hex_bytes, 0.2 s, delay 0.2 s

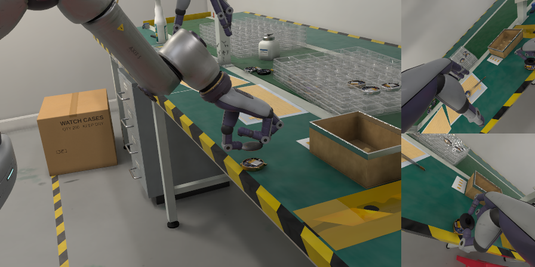R 69 400 878, 0 100 0, 99 0 14, 13, tips 17 25 115, 26 78 114, 5 32 82, -11 28 72. L -15 196 1131, 0 100 0, -100 0 -6, 106, tips 17 12 136, 28 -115 137, 6 -116 138, -18 -116 134. Camera 1190, -3 37 93, 100 9 0

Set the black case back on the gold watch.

7FD7F389C800800800FF3800800800800800800800800800800800800800800800800800800000800800800800800800800800800800800800
